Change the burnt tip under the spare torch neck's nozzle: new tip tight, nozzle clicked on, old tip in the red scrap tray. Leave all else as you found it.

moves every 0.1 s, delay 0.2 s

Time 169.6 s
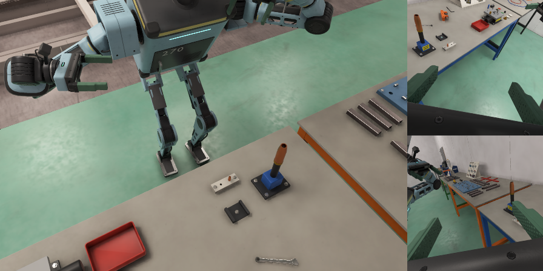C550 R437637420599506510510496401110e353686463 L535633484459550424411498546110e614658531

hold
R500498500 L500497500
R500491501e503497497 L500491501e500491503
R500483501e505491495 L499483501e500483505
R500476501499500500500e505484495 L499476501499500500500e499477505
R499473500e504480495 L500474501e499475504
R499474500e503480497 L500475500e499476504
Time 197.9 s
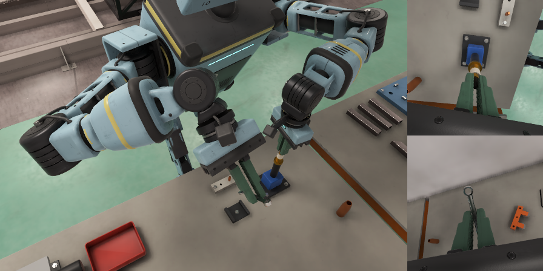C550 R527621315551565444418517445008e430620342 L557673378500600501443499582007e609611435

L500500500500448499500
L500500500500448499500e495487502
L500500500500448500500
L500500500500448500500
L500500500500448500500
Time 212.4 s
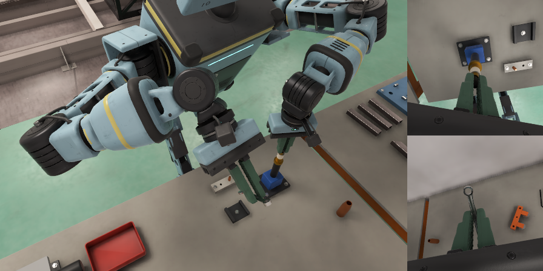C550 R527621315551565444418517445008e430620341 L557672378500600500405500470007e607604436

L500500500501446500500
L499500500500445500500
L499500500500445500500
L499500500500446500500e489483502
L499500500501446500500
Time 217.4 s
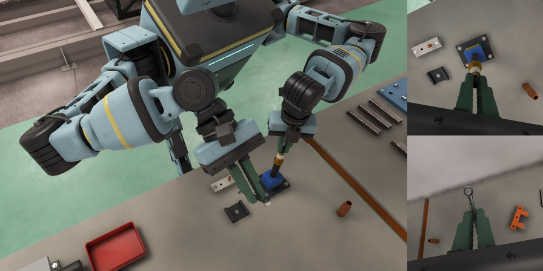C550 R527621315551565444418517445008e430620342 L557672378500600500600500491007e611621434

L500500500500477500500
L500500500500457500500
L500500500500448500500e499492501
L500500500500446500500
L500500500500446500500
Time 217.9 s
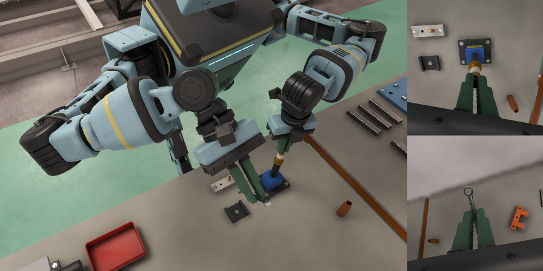C550 R527621315551565444418517445008e430620342 L557672378500600500595500533007e610620434

L500500500500446500500
L500500500500446500500e499490502
L500500500500445500500
L500500500500445500500
L500500500500446500500
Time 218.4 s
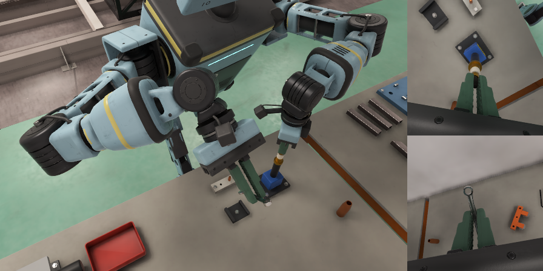C550 R527621315551565444418517445008e430620342 L557672378500600501513499599007e610615435

L500500500500446500500
L500500500500446500500e497488502
L500500500500446500500
L500500500500446499500
L500500500500445499500
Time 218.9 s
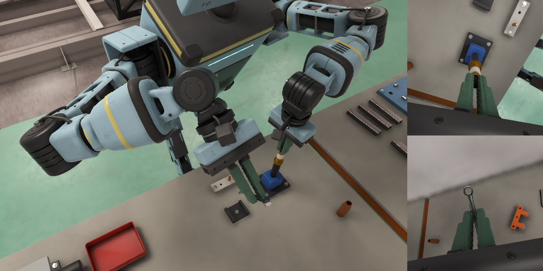C550 R527622315551565444418517445008e430620341 L557672378500600501424499564007e609610435

L500500500500445500500
L500500500500446500500
L500500500500446500500e495487502
L500500500500446500500
L499500500500446500500
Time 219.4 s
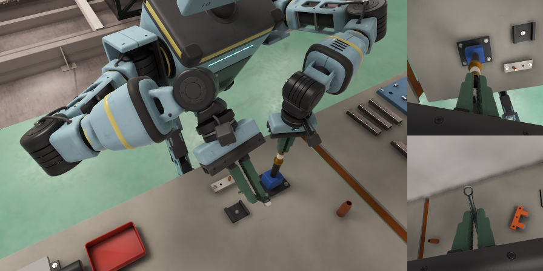C550 R527621315551565444418517445008e430620341 L557672378500600500405500470007e607604436

L499500500500446500500
L499500500500445500500
L499500500501445500500e491485502
L499500500501446500500
L499500500500446500500
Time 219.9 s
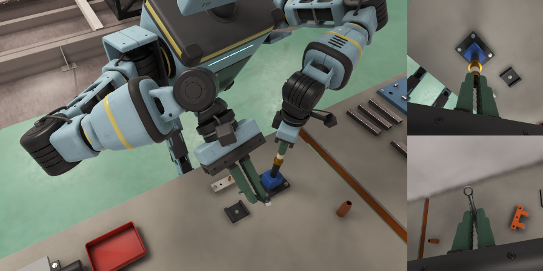C550 R527621315551565444418517445008e430620341 L557672378500600501475501403007e603597437

L499500500500450500500
L499500500500468500500
L499500500500488500500
hold
hold
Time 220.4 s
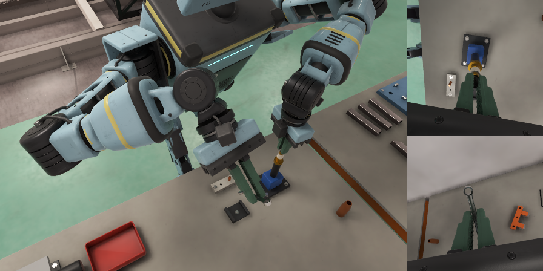C550 R527621315551565444418517445008e430620341 L557672378500600500542500409007e599592438

L499500500500501500514
L499500500500501500510
hold
hold
L501500500500503500500
L500500500500521500500
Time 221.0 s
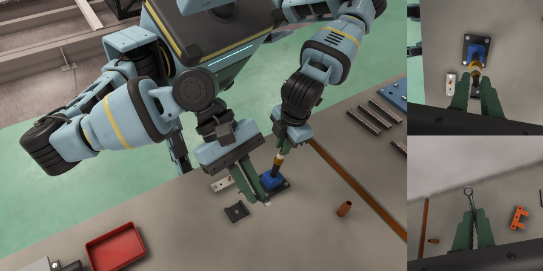C550 R527621315551565444418517445008e430620341 L557672378500600500542500409017e599592438

L500500500500540500500
L501500500500549500500
L501500500500551500500
L500500500500552500500e506511498
L500500500500552500500
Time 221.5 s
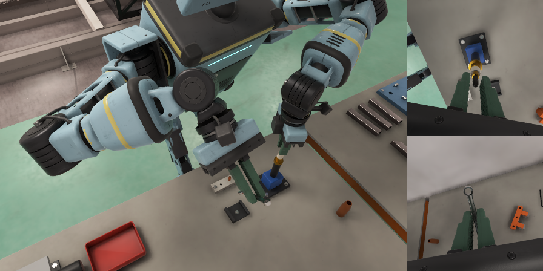C550 R527621315551565444418517445008e430620341 L557671378500600501485501401017e603598437

L500500500500551500500
L500500500500551500500
L501500500500551500500
L500500500500551500500
L500500500500551500500e504509499
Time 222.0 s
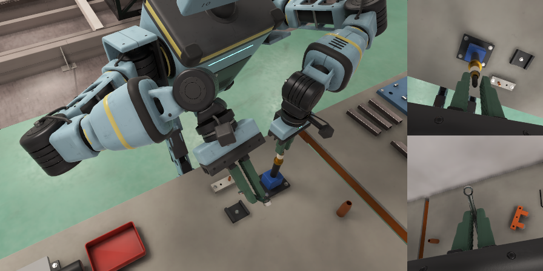C550 R527621315551565444418517445008e430620341 L557671378500600501411500455017e607604436

L500500500500551500500
L500500500500552500500
L500501500500552500500
L500500500500551500500e502507499
L500500500500551500500
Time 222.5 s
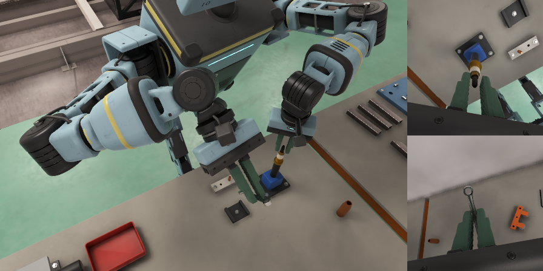C550 R527621315551565444418517445008e430620341 L557671378500600501408500538017e608609435

L500499500500551500500
L500500500500551500500
L501501500501551500500
L500500500501552500500e501506499
L500500500500552500500
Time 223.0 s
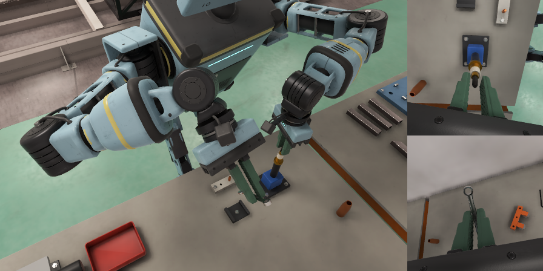C550 R527621315551565444418517445008e430620341 L557671378500600500487500599017e610615435

L500500500500548500500
L500501500500530500500
hold
hold
L500499500500500500483
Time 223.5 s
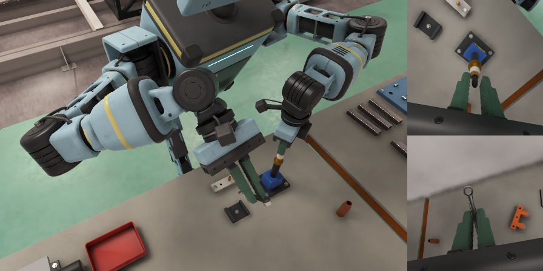C550 R527621315551565444418517445008e430620341 L557672378500600500558499582017e610617434

hold
hold
hold
L500500500500496500500
L500500500500479500500
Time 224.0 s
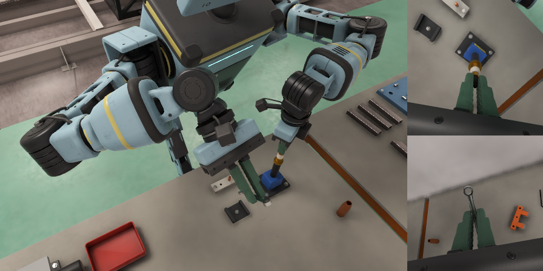C550 R527621315551565444418517445008e430620341 L557671378500600501558499582007e610617434

L500500500500460500500e499493501
L500500500500450500500
L500500500500449500500
L500500500500449500500
L500500500500449500500e498489502
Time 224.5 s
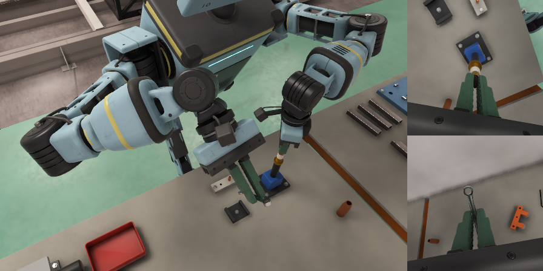C550 R527622315551565444418517445008e430620341 L557671378500600501512499599007e610615434

L500500500500449500500
L500500500500449500500
L500500500500448500500
L500500500500448499500
L500500500500449499500e496488502
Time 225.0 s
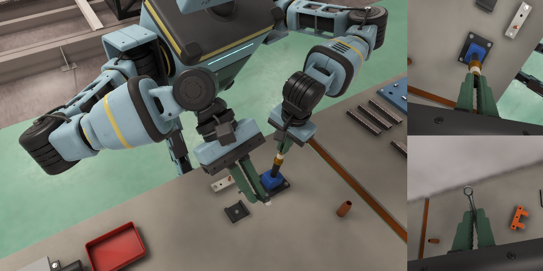C550 R527622316551565444418517445008e429620342 L557671378500600501420499560007e609610435

L500500500500449500500
L500500500500449500500
L500500500500449500500
L500500500500449499500e493485502
L499500500500449499500
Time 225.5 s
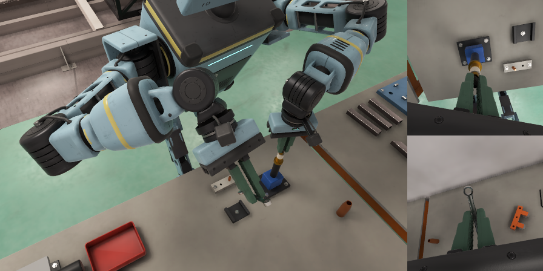C550 R527621315551565444418517445008e430620341 L557671378500600501405500470007e607604436

L499500500500449500500
L499500500500449500500
L499500500500448500500
L499500500500448500500
L499500500500449500500
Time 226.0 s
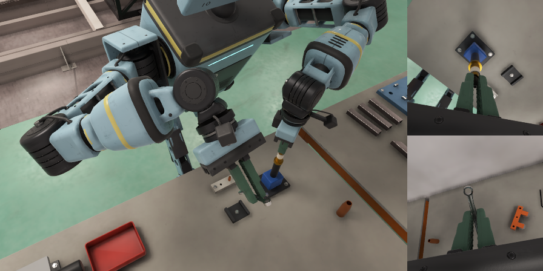C550 R527621315551565444418517445008e430620341 L557671378500600500469501405007e603597437

L499500500500453500500
L499498500500470500500
L499496500
L499496500500498500500
hold
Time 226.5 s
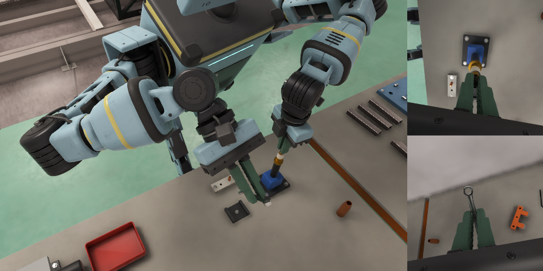C550 R527621315551565444418517445008e430620341 L557671378500600500542500409007e600593438

hold
L501500500
hold
hold
L500499500
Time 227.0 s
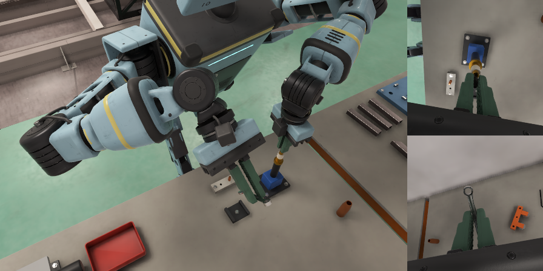C550 R527621315551565444418517445008e430620341 L557670378500600500542500409007e600592438

L500497500500503500500
L500497500500516500500e501501500
L500499500500530501500
L500500500500536501500
L501500500500537500500
L500500500500537499500
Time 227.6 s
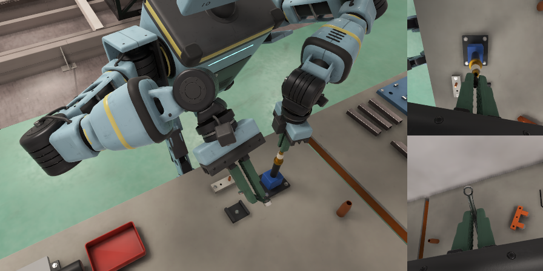C550 R527621315551565444418517445008e430620341 L557669378500600501513501401007e602595438

L500498500500535500500
L500492500500522500500
L499485499499509500500
L493484494497507501500
L486487488494512502500
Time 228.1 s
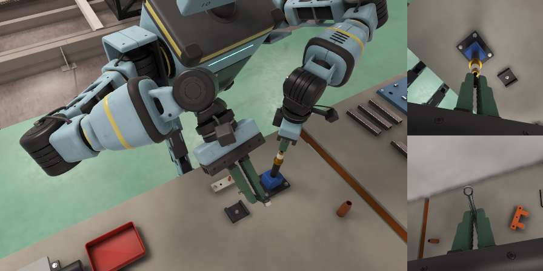C550 R527621315551565444418517445008e430620341 L557667378500600500460500408007e604597438

L482494485492515503500
L481498483491516503500
L481500483491517502500
L481500483491517502500e494503494
L481501483490517501500
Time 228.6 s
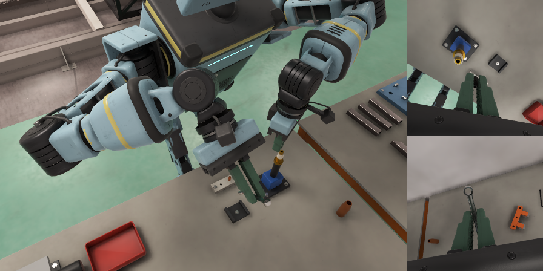C550 R527621315551565444418517445008e430620341 L550663372495599490442489419007e602598436

L481501483490517500500
L481502484490516500500
L482504484489516500500
L482505484489516500500
L482505484489516499500
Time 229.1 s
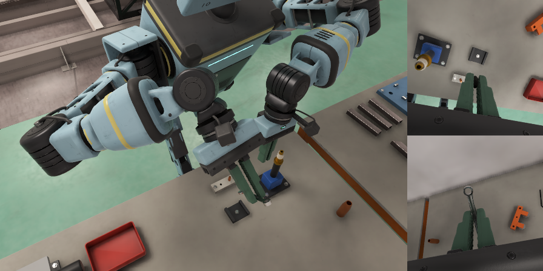C550 R527621315551565444418517445008e430620341 L539663362488596474419475447007e598601432

L482506484489516498500
L482508484489515498500
L483509484488515497500
L484509485488515497500
L483509485488515496500
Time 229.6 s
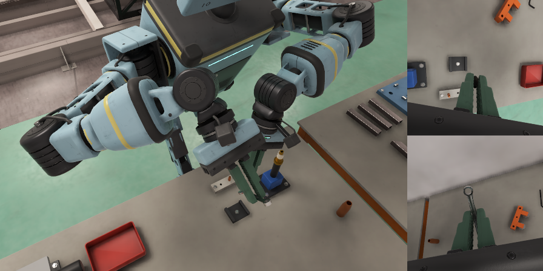C550 R527621315551565444418517445008e430620341 L529667353481590460407471479007e595606427

L483509485488514496500
L483509485487514496500
L484509485487514495500
L483509485487513494500
L483509485487512494500e487504493
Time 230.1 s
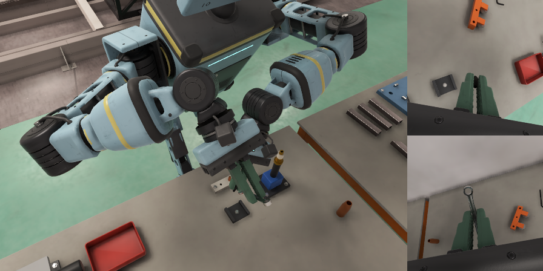C550 R527621315551565444418517445008e430620341 L520672345475580446403477511007e591611424

L483508485487513494500
L484508486487512494500
L485508488488510494500
L488506490490508495500
L494503494
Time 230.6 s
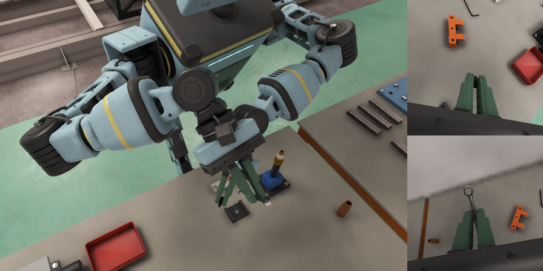C550 R527621315551565444418517445008e430620341 L511677337470570435407494537007e585615420

L498501498498502499500
hold
hold
hold
Le505509500
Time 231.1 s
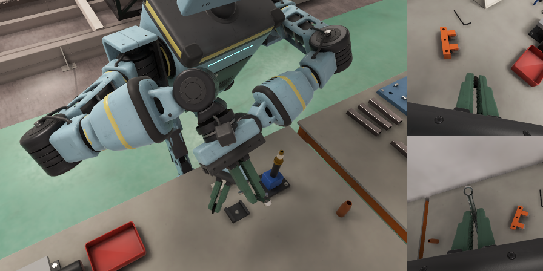C550 R527621315551565444418517445008e430620341 L509678335468566432410501543007e584617419

Le509518500
Le508523499
Le507521500
hold
hold
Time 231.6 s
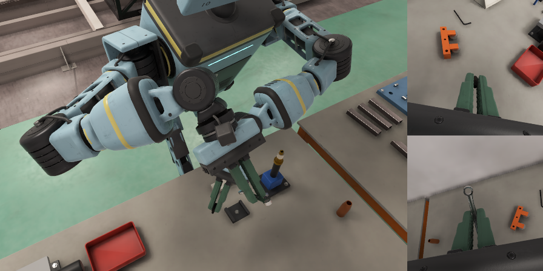C550 R527621315551565444418517445008e430620342 L509678335468566432410501543007e587625419

hold
L500500500
B499497497
B498491492
B496484486
B494478481
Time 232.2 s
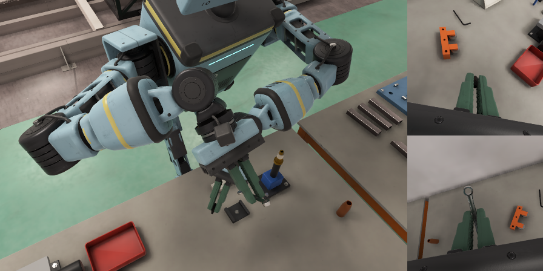C550 R525621315550565443418516446008e427620342 L507678334467566432410500544007e585626417

B493473476
B492470472
B491467470
B491466469
B491466470
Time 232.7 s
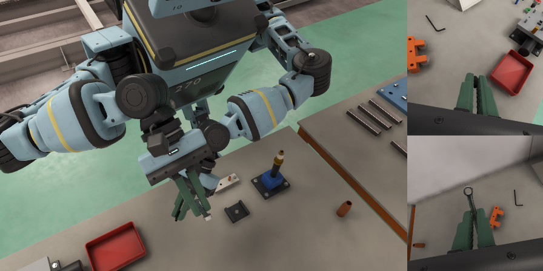C550 R499621308546565439414517452008e408620343 L483678329462566435414501551007e571626407

B491468471
B492471474
B494475478
B495480483
L502500500500500501500 B497487488
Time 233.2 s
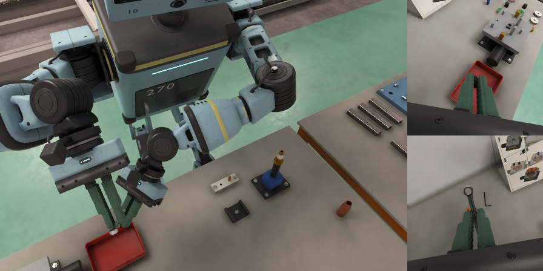C550 R463621302539565434409517462008e373620347 L449678325455566440420501560007e543626391

B498494494
hold
hold
L500500500
hold
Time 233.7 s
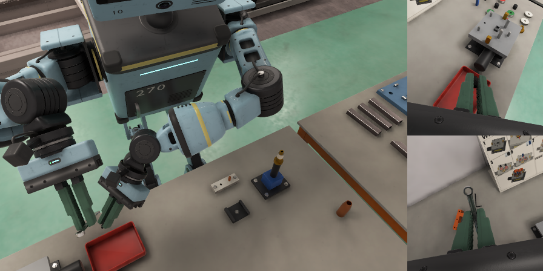C550 R456621302537565434408517464008e367620349 L443678325453566441422500562007e538626389

hold
hold
hold
L500510499
L499522497
L499535496
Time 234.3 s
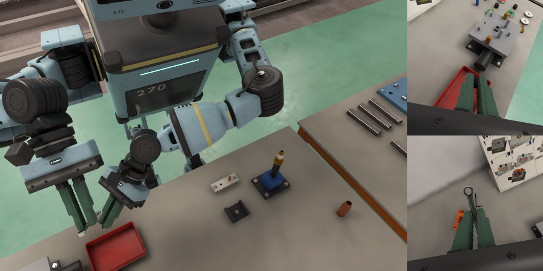C550 R456621302537565434408517464008e367620349 L443678325453566441422500562007e538627389

L499544495e494528499
L499549495e490531499
L498547495e490532501
L499541497e492529502
L500534498e494524503
